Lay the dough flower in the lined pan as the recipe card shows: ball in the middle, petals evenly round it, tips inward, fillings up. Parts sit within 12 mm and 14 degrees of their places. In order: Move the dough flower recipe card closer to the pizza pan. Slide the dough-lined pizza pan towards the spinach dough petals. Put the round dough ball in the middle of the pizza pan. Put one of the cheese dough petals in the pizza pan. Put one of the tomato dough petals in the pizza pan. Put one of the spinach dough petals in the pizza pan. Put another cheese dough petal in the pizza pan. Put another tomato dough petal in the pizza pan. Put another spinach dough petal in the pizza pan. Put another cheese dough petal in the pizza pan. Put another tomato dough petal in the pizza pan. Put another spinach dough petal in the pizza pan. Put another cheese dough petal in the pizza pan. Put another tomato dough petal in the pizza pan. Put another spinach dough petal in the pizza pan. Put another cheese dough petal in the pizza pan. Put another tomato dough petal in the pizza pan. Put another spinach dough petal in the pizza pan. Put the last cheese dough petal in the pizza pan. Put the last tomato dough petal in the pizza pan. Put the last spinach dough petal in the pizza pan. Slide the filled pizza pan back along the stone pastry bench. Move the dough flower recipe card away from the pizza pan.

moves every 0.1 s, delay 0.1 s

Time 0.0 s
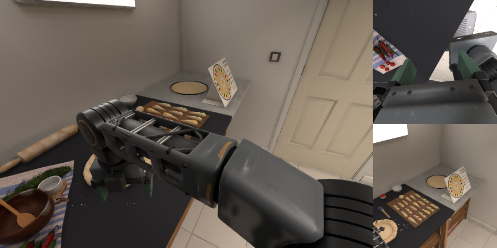C533 R464592312500600501600500509094e534545264

hold
R500498500
R500494500e500494500
R500488500e500487500
R500483500e500481500
R500478500e500479500
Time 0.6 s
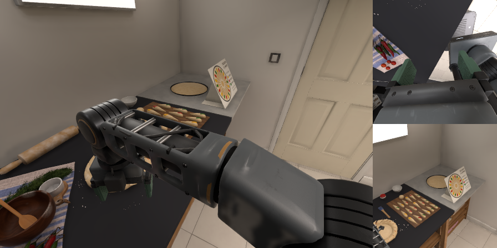C533 R464592312499600501600500509094e534546264

R500473500e500478500
R500474500e500478500
R500476500e500478500
R500478500e500478500
R500478500e500478500
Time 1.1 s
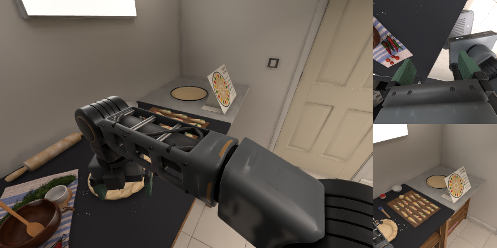C533 R464590312499600501600500509094e534546264

R500478500e500478500
R500479500e500478500
R500479500e500478500
R500479500e500478500
R500479500e500478500
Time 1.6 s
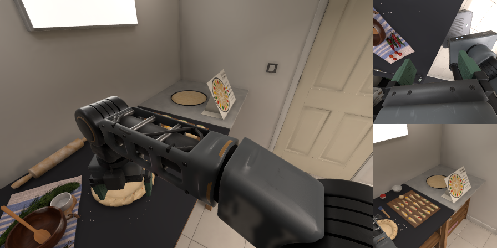C533 R464590312500600501600500509094e534546264

R500478500e500478500
R501477500e500478500
R501478500e500478500
R500479500e500478500
R500479500e500478500
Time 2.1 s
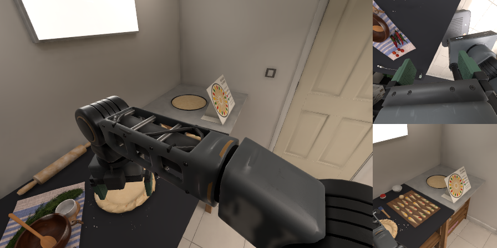C533 R464590312500600501600500509094e534546264

R500481500e500478500
R500485500e500479500
R500491500e500487500
hold
hold
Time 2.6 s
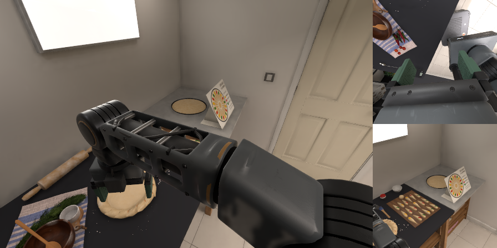C533 R464592312500600501600500509094e534545264

hold
B502500495
B506500485
B511500472
R501500502 B515499459
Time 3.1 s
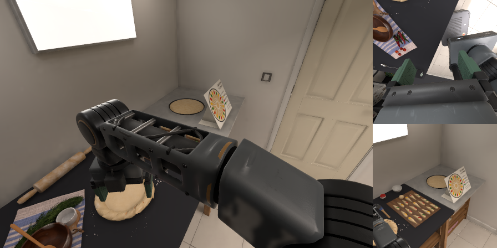C533 R464592312500600501600500509094e534545264

R501500502 B519499447
B523499438
B526498432
B528498425
R501500501 B530498422
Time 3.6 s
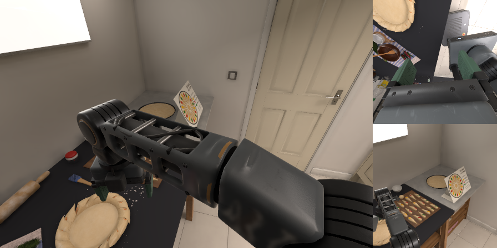C533 R464592312500600501600500509094e534545262

B530498423
B530498422
B529498425
B527498430
B524498438
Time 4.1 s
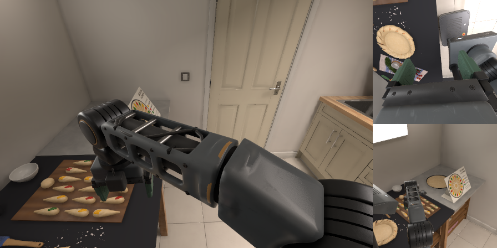C533 R464592313500600501600500509094e534545262

B521499447
B517499457
B512499469
R500499498 B507499480
B503500493
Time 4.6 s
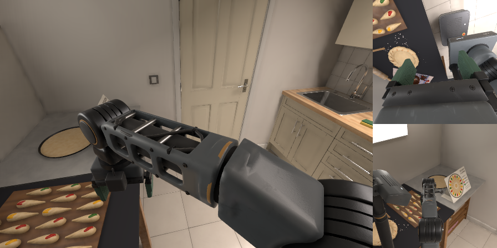C533 R464592313499600501600500509094e534545263

R499500498 B503500500
B508500502
B513500501
B518500502
B523500502
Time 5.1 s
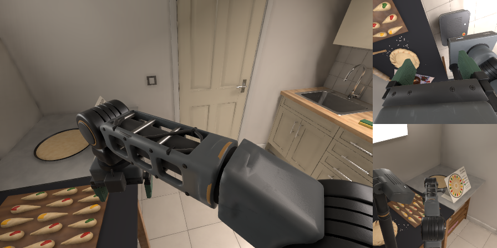C533 R464592312500600501600500509094e534545263

B528500503
R500500502 B532500503
B537500504
B541500505
B546500505
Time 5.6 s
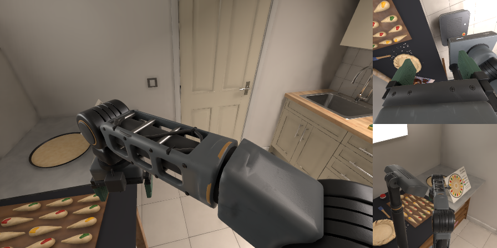C533 R464592312499600501600500509094e535545262

B550500504
B554500504
B557500505
B561500505
B564500505
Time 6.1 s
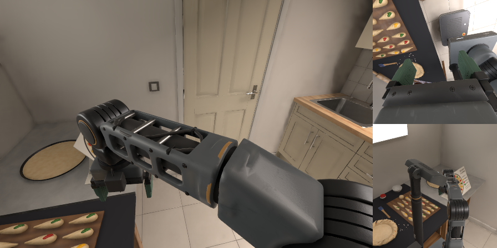C533 R464592312499600501600500509094e535545261

B567500505
B569500506
B572500506
B573500506
B575501506
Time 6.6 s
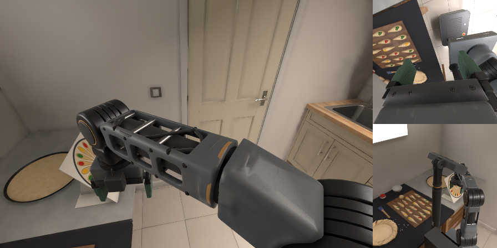C533 R464592312500600501600500509094e535545260

B576501507
B577501506
B577500504
B578500505
B578501506
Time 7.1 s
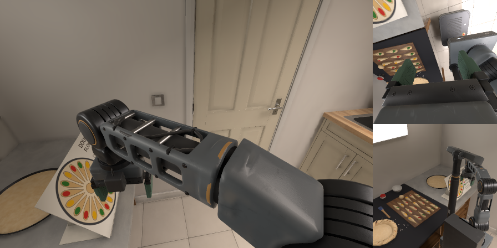C533 R464592312500600501600500509094e535545260

B578501507
B577501505
B575500504
B574500505
B573500506
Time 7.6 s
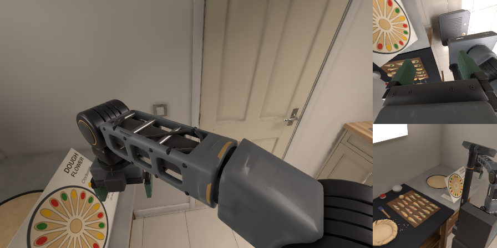C533 R464592312500600501600500509094e535545260

B570501506
B567501506
B565500504
B562500503
B559500504
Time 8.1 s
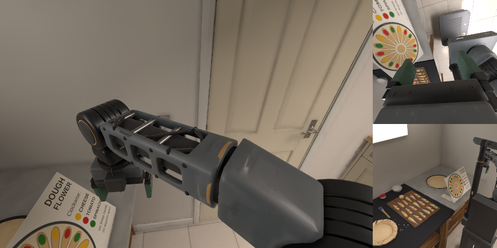C533 R464592312500600501600500509094e535545261

B556500505
B552500504
B548500504
B544500504
B539500503
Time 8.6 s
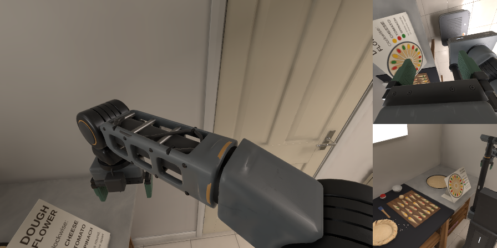C533 R464592312500600501600500509094e535545262

B534500503
B530500502
B526500502
B521500502
B515500501
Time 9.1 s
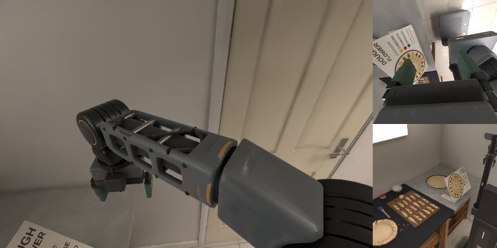C533 R464592312500600501600500509094e534545263

B510500501
B505500500
hold
hold
hold
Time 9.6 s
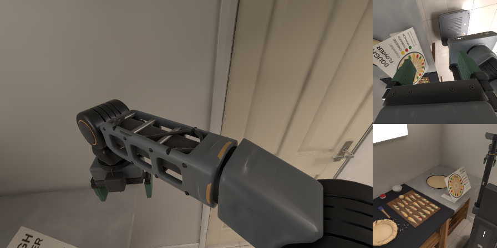C533 R464592312500600501600500509094e534545264

hold
B500500501
B501500504
B501500510
B502500518
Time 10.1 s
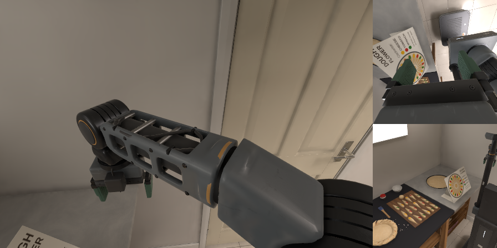C533 R464592312499600501600500509094e534545264

B503500526
B504500532
R500500500 B504500538
B505500545
B506500551
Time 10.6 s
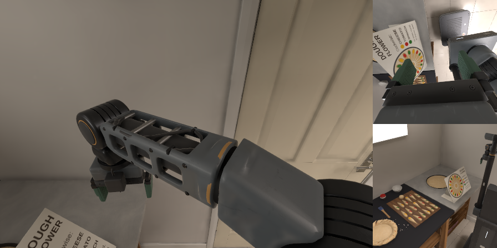C533 R464592312499600501600500509094e535545264

R499500500 B506500556
B507500561
B508501566
B508501571
B509501575
